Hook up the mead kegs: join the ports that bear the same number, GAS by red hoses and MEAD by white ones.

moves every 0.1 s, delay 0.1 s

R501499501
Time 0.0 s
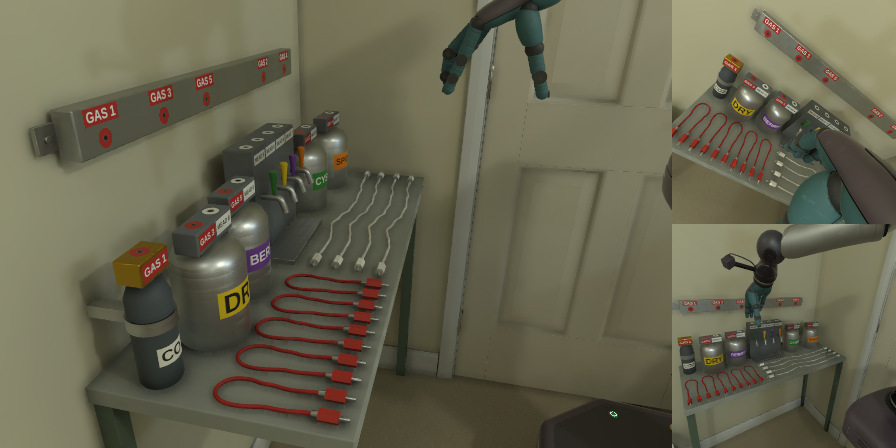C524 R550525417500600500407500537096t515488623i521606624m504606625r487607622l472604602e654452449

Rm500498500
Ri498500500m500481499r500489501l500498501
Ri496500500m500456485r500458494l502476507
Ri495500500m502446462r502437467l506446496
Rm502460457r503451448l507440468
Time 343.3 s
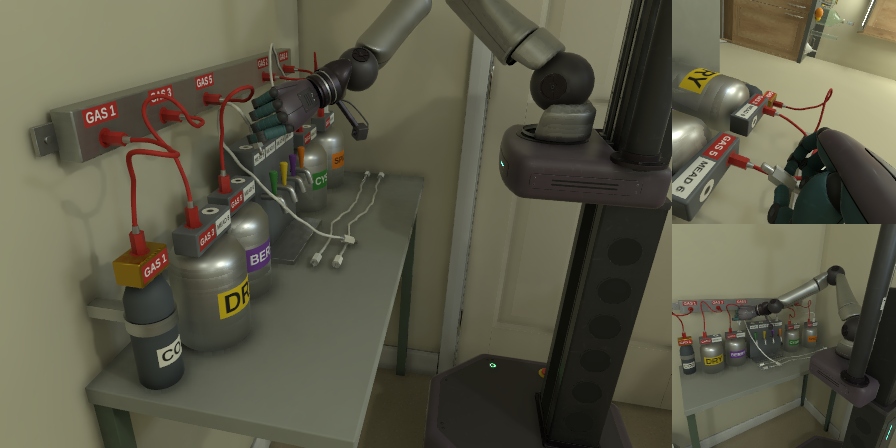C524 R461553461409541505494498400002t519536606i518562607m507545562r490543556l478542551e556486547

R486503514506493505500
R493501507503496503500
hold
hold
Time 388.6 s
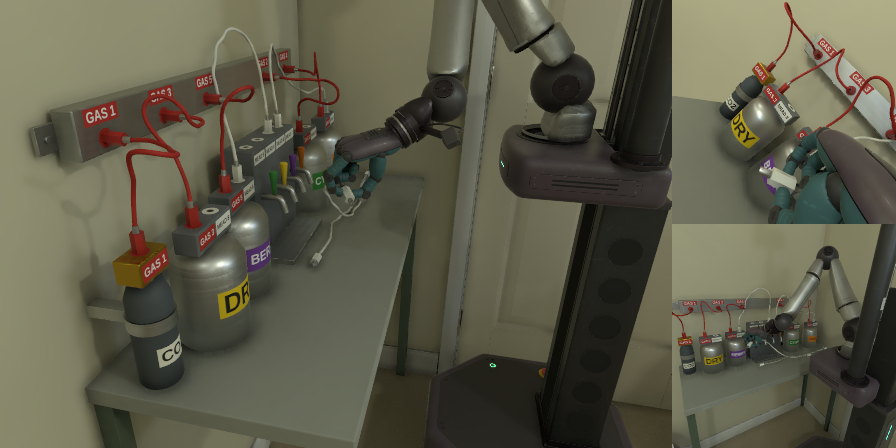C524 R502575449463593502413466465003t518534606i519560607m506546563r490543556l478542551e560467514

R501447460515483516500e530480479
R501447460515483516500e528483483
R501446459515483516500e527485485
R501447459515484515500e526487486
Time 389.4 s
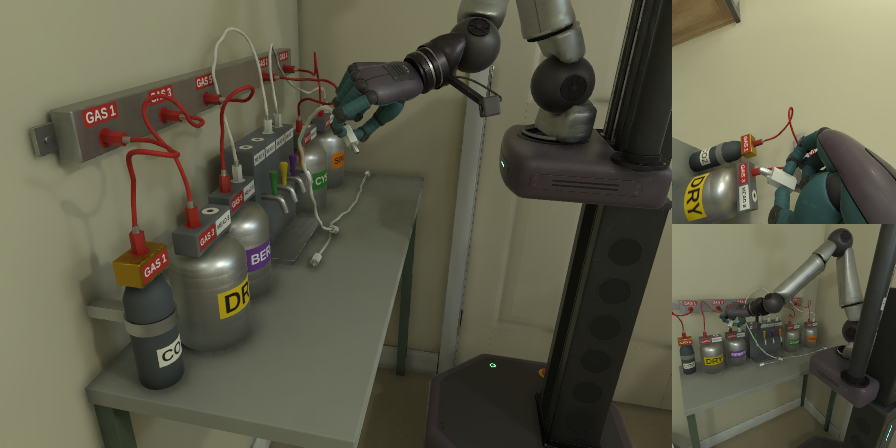C524 R500542424433573512444461427003t518534606i519560607m506546563r490543556l478542551e577456502

R485469476515484515500
R471486489515484515500
R456506504514485515500t501513494i501489495
R444519514514485514500t502515492i502487493e452524515
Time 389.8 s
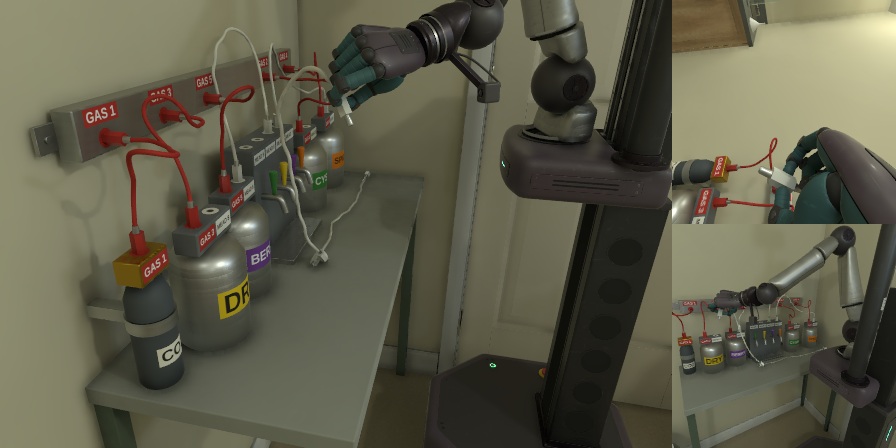C524 R496530415421560511464467413003t518534606i519560607m506546563r490543556l478542551e579456500

R438528520514485514500t502517490i503485492e443532522
R436532523514485514500t502519488i503483490e440538528
R436533524514485514500t502520487i504482489e441544531
R436533524514485514500t502521487i504481488
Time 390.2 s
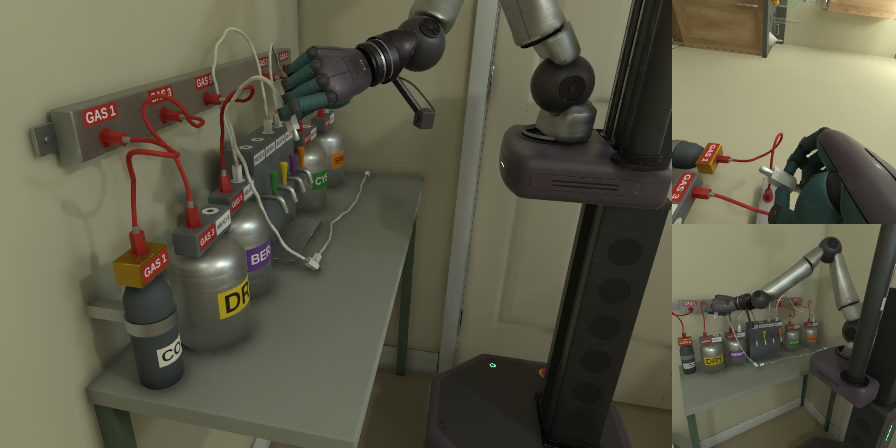C524 R477537420412547506482478404002t518535605i518560607m506546563r490543556l478542551e563464506

R437532523514485514500
R439531523513485514500
R449527520511487512500
R461521517508490509500
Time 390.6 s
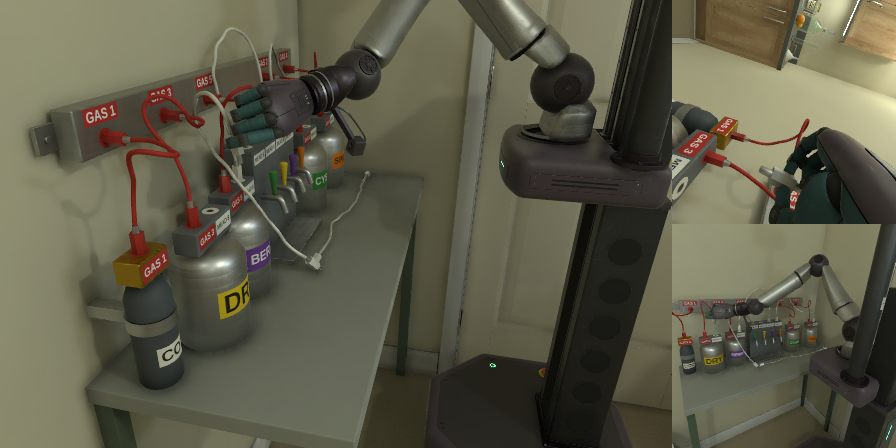C524 R457546426406534497500492400002t518536605i518560607m506546563r490543556l478542551e547479516

R476512511505494506500t503519488i504482489
Rt502515492i503486493m500500499r500501499l500501499
Rt502510494i502490495m500500498r500501498
Rt501509495i500491496m500500499r500501499
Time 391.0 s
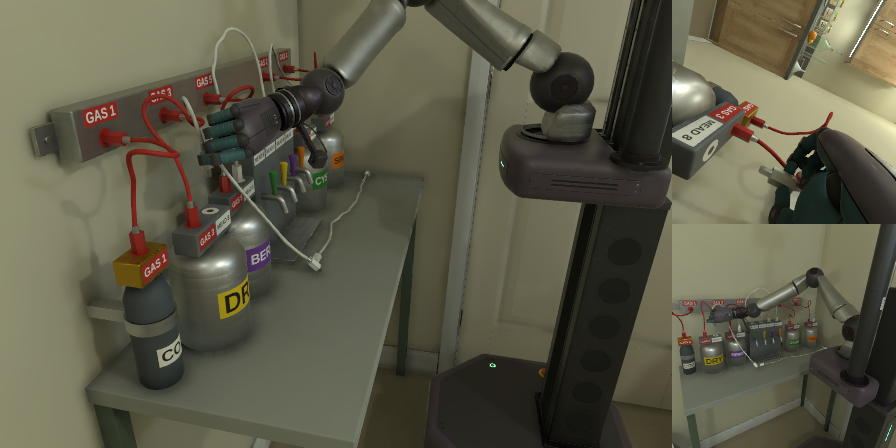C524 R447552430404527491509499400002t518536606i520560607m506546563r490543556l478542551e540491523

hold
Rr500500501l500499501
hold
hold
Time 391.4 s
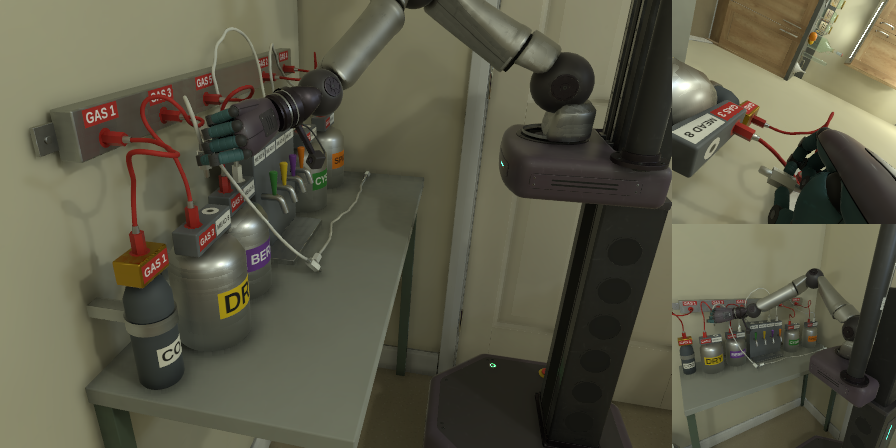C524 R447552430404526491509500400003t518535606i518560607m506546562r490544555l478542550e540492524

R501506501e497506501
R501514502e494511501
R501522502501500500500e491516501
R501526502e490518501
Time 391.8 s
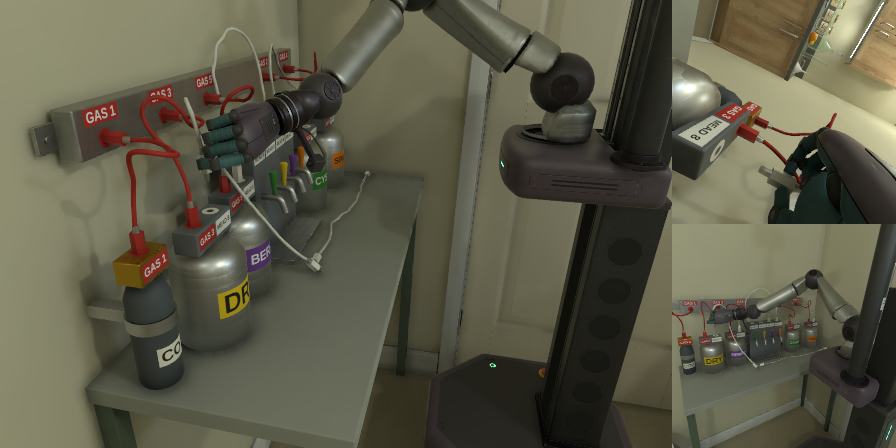C524 R447554431404526491509500400003t518535606i518560607m506546562r490544556l478542551e539493524

R501526502e490518500
R501522502500501501500e491517500
R501517501e493513500
R501512501
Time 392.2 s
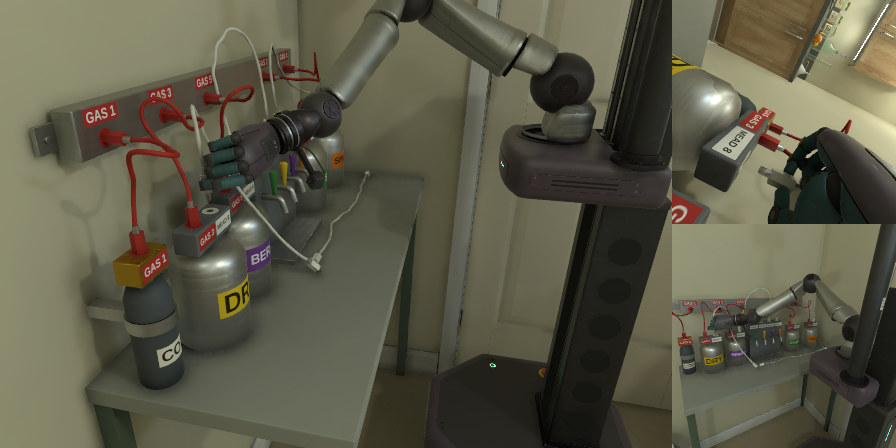C524 R446562431404526492509500400003t518535606i518560607m506546562r490544556l478542551e537498524

R501507501500500500500
hold
hold
hold
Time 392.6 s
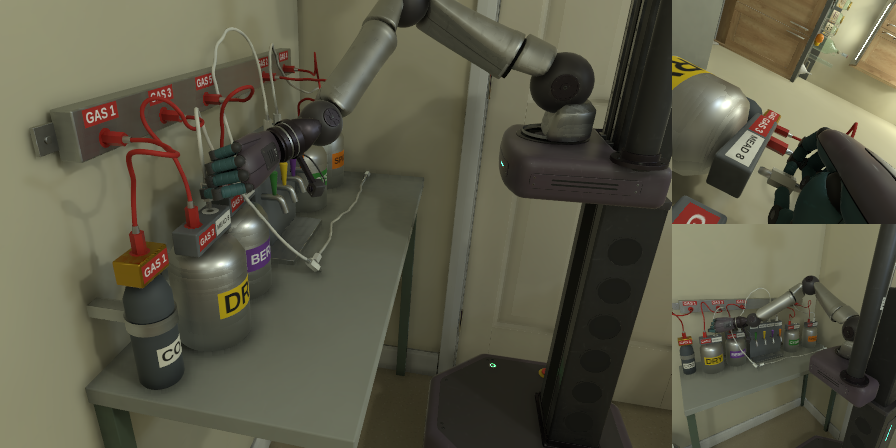C524 R446565431404526492509500400003t518535606i518560607m506546562r490544556l478542551e535500524

hold
R502500501
R502501500
R503502500
R502503500
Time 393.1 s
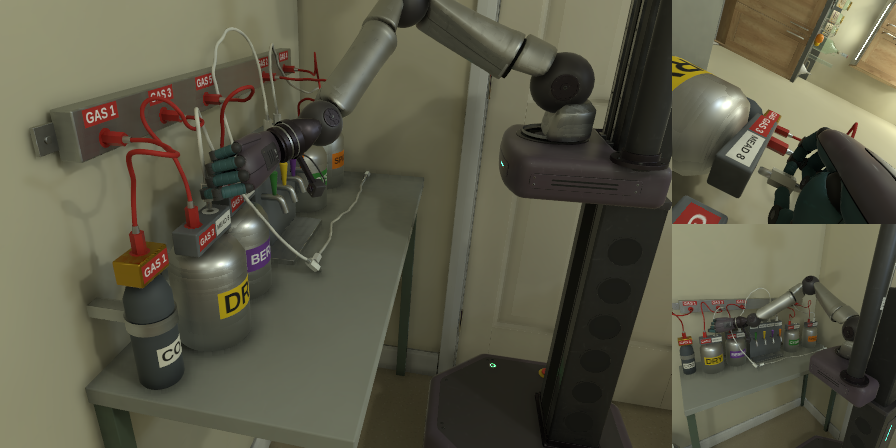C524 R446565431404526492509500400003t518535606i518560607m506546562r490544556l478542551e535500524

R502504501
R501504501
R501503501
R501502501
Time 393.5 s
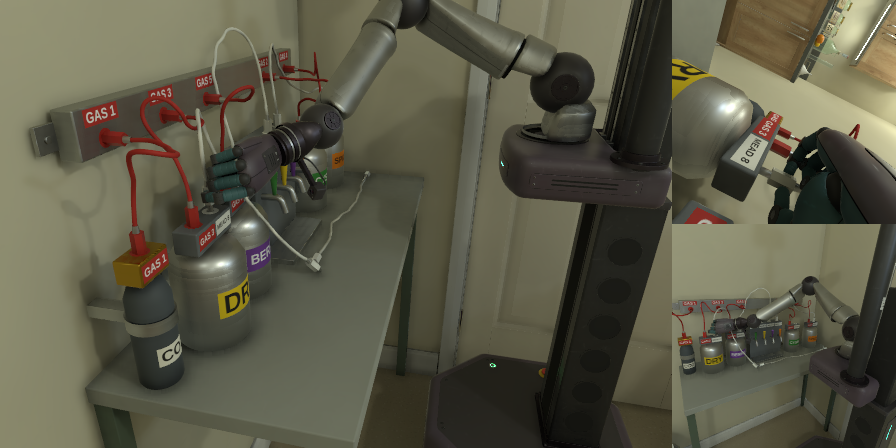C524 R447566431404526492509500400003t518535606i518560607m506546562r490544556l478542551e535501524

hold
Rt501511494i502490495m500500501
Rt501513493i502488494
Rt502516491i503486492
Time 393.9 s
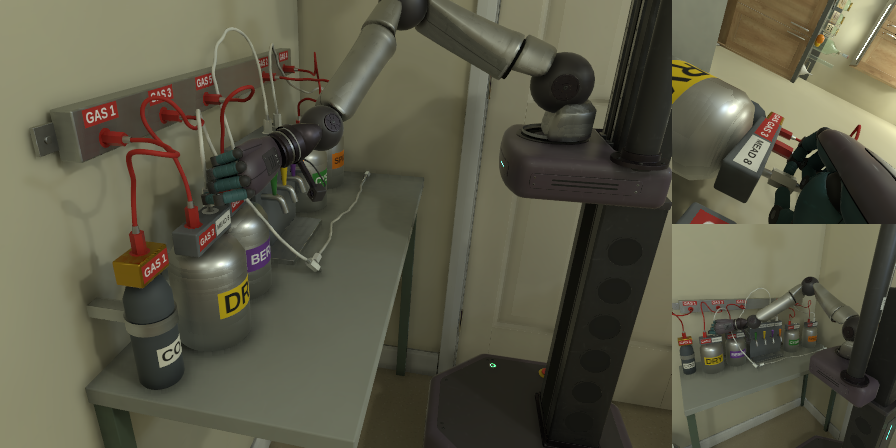C524 R447567431404526492509500400003t518535606i518560607m506546562r490544556l478542551e535502524

Rt502518490i503484491
Rt503522486i504480487
R501501501t504526482i505476483
R501502502
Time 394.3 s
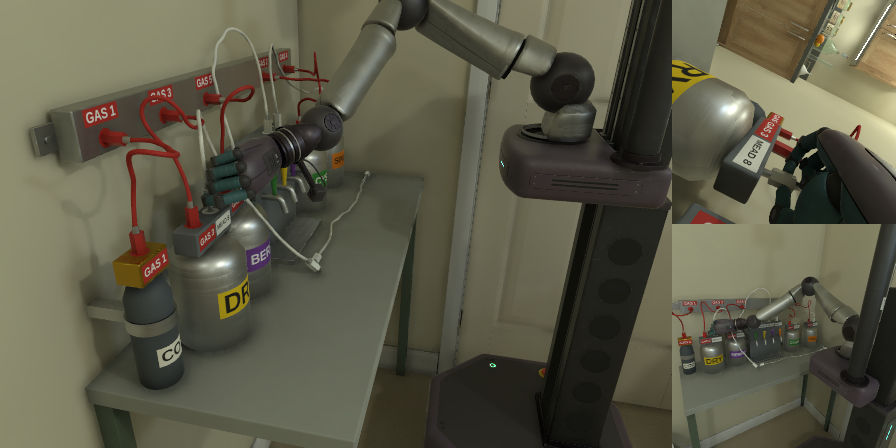C524 R447567431404526492509500400002t518536605i519560607m506546563r490544556l478542551e535502524

R501504503i505475482
R501506504
R501509505
R501511506
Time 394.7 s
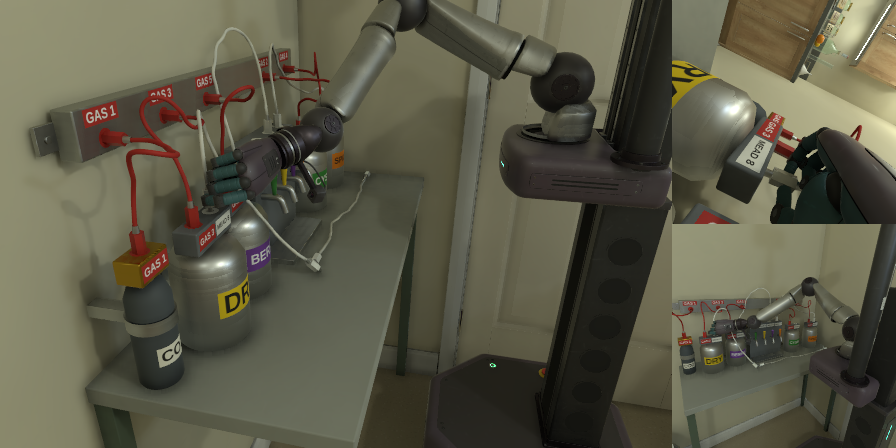C524 R447568431404526492509500400001t517537605i518561607m506546563r490544556l478542551e534502524

R501511506
R501511506
R501511505
hold
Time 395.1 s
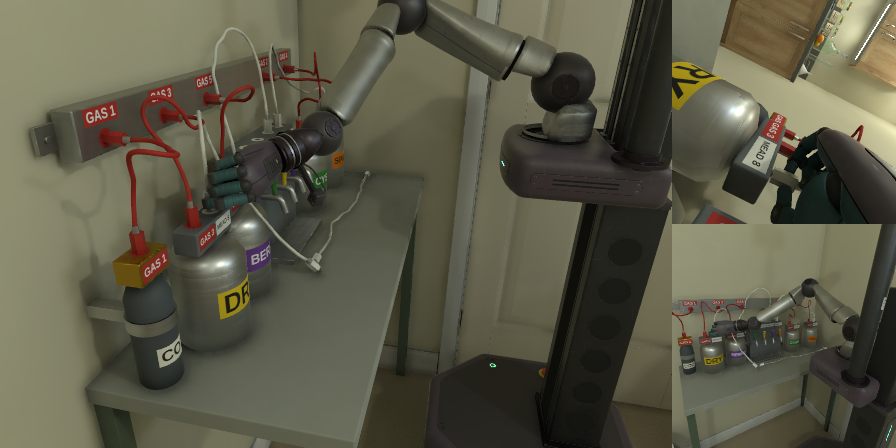C524 R447569431404525492509499400001t517537605i518561607m506546563r490544556l478542551e534504525

hold
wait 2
R501505503
R501504503t504521486i505477485
R502503502t503517490i504480489m500500499r499500499l500501499
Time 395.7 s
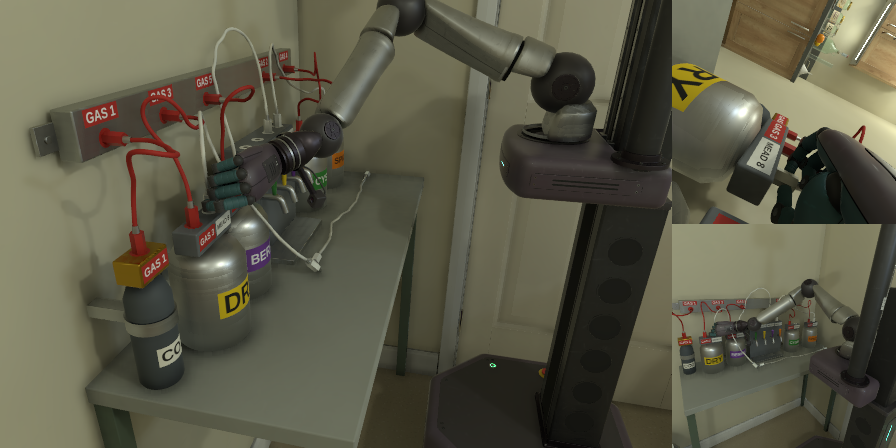C524 R447570432404526492508499400001t517537605i518561607m506546563r490544556l478542551e534505525

R502502501t502513493i503484492m500500498r499500498
Rt501509496i502488495
R501502501t501505497i501492496
R501501501t501504497i501493497m500500501r500500501
R501500500t501504498i501494498l501499501
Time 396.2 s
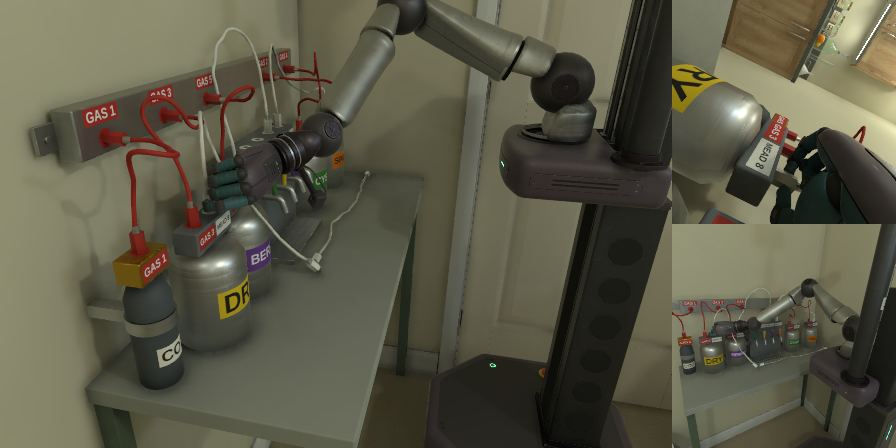C524 R447570431404526492508500400003t517536606i518561608m506546561r489544554l477543550e534504525

R501499501t501503499i501495499
R501498501m500499501
R501498501t501503499i501496499m500499502r500499501l501500501
Rt500503499m500499503r500499502l501499502
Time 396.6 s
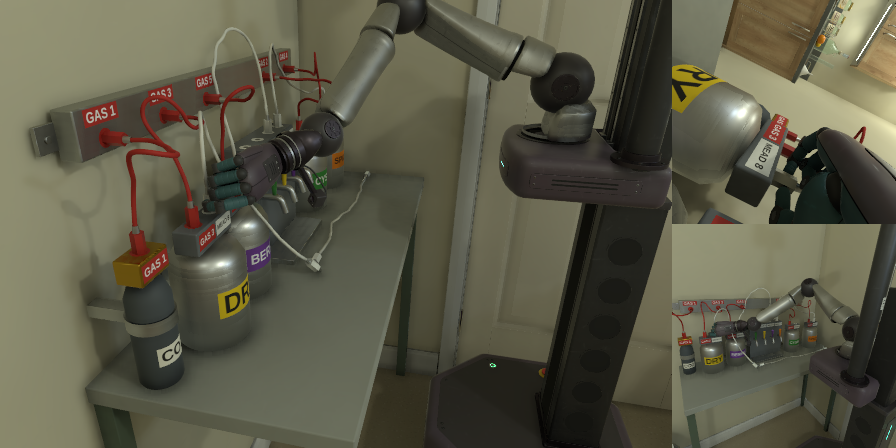C524 R447570431404526492509500400004t517534606i518561608m506545562r489543556l478542551e534503524

Ri500497499r500499502
Rt500502499m500500502r500499502l501499502
Rm500500502r500499502
Rm500500502l500500502
R501499501r500500501
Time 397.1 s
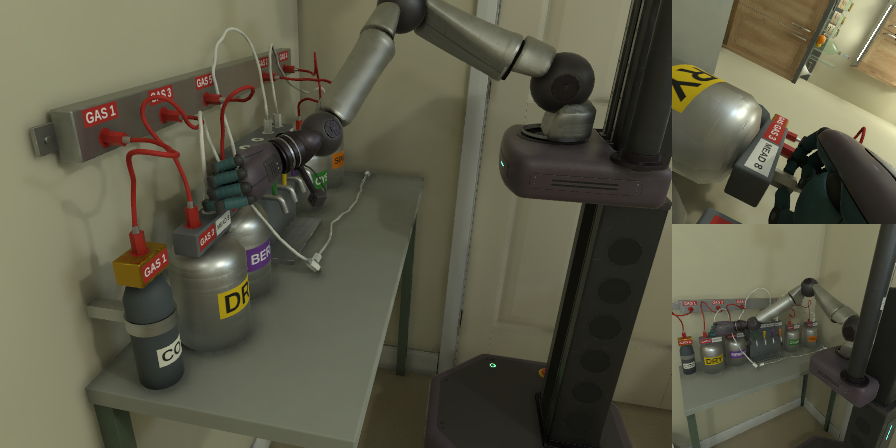C524 R447570431404526492509500400004t517534606i518561608m506544566r490542559l479540554e534503524

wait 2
Rt500501499i500499499
Rt500501500i500499500
Rt500498500i500502500
Rt500495501i500504500
Rt499493501i499506500m500500502r500499501l500499501
Rt500494501m500499504r500498503l501499503
Rt500497500m500499505r500499505l501499503
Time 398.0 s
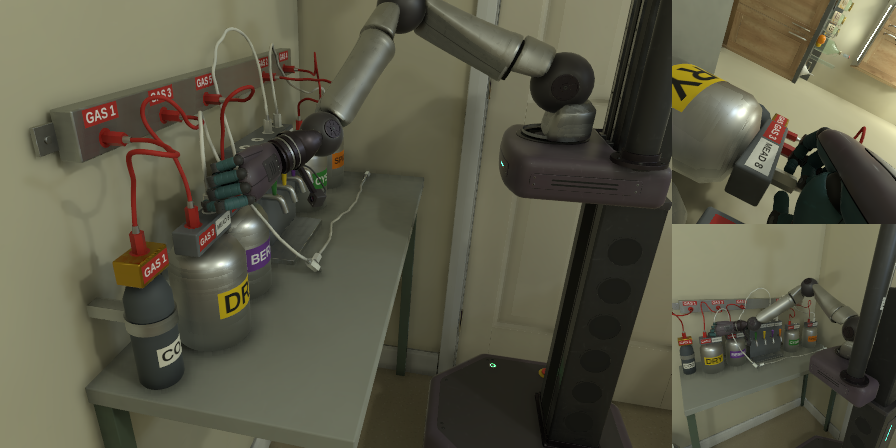C524 R447570431404526492509500400011t517529607i518566608m506544567r490541560l478540555e534503524

Ri500500499m500500504
Rm500500503r500500502l500500502
Rr500500502
hold
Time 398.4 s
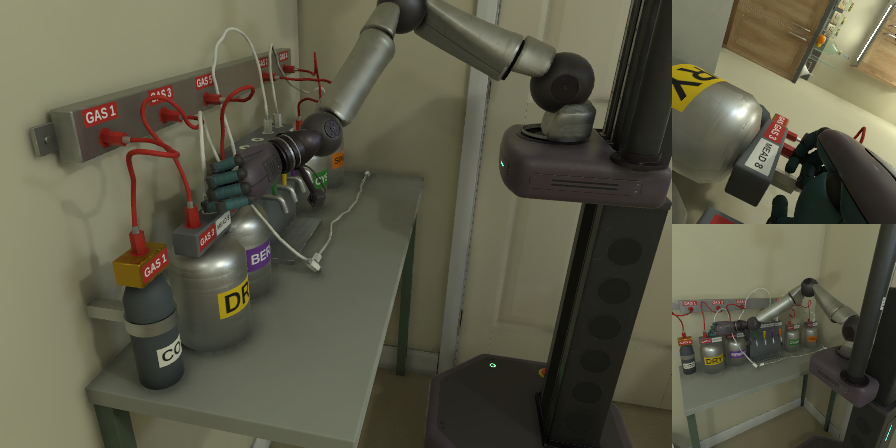C524 R447570431404526492509500400014t517526607i517568607m506543573r490540565l478539558e534503524

R503498501m500500501
R509497502
R518495503l501500501
R527496507501499498500
R535499512504499494500
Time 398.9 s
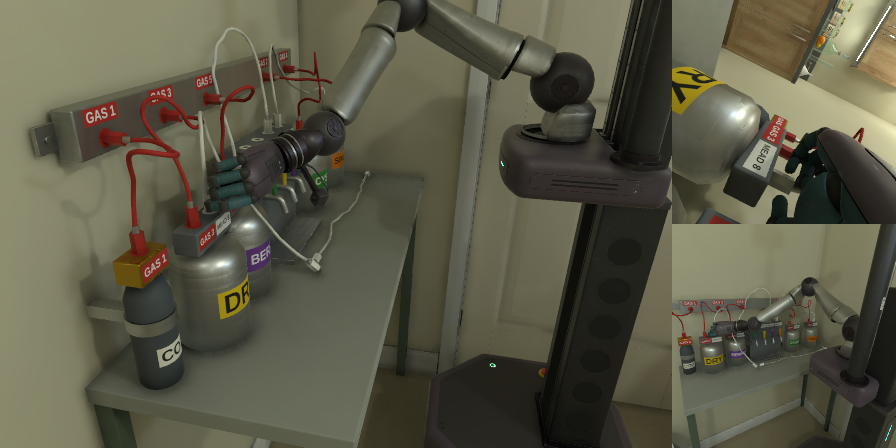C524 R449569431404526492509500400014t517526607i517568607m506543574r490540566l479539559e535502524

R539505518507497489500e519470509
R541510523511496485500e523467510
R541515528513495482500e524470512
R541518529514495480500e523472511
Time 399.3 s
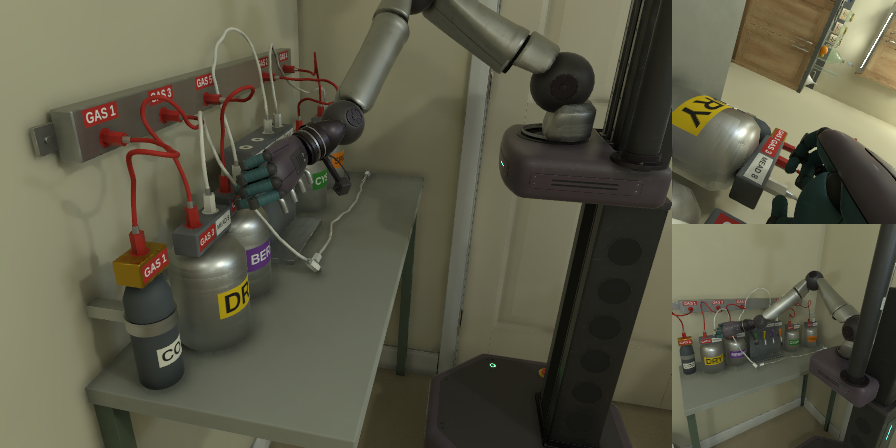C524 R460570435407535491511505401014t517526607i517568607m506543574r490540566l479539560e540493527

R539522531514494479500
R536526532514493479500
R533530533513492479500
R530534534513491479500
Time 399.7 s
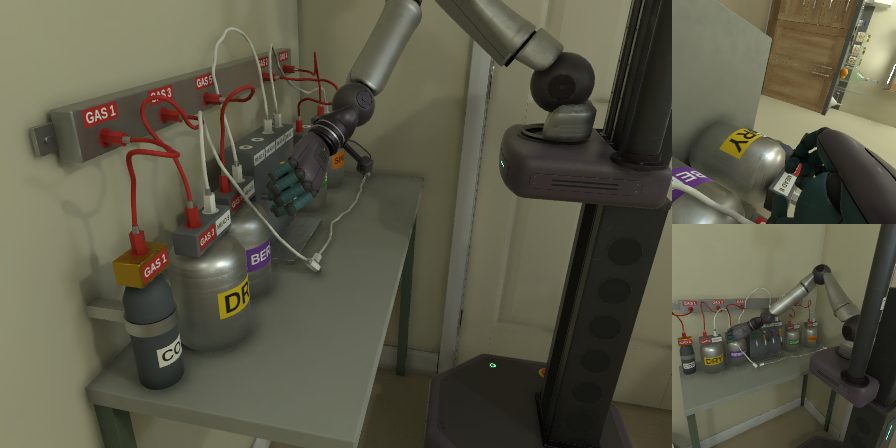C524 R472578444417555492520516403014t517526607i517568607m506543574r490540566l479539560e546486531

R528538536511490478500
R526542537509490478500
R524545540506489478500
R521547541503489478500
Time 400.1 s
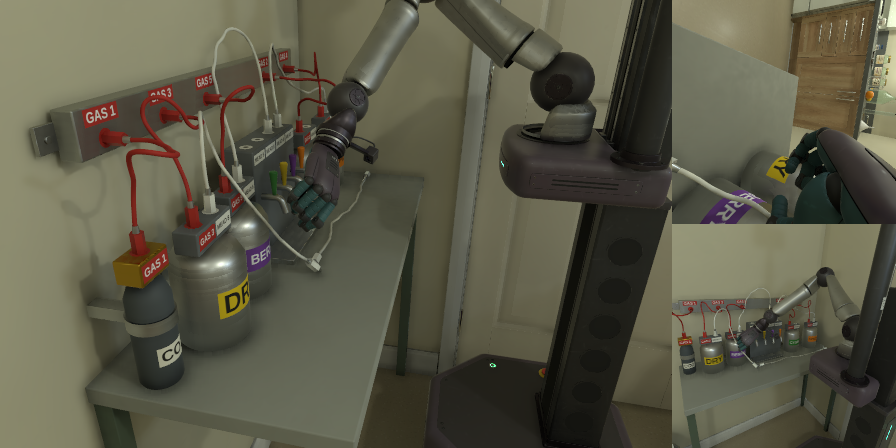C524 R482590454433573492534521408014t517526607i517568607m506543574r490540566l479539560e547490538

R518544538501490480500
R514536532500492483500
R510525522500494488500
hold
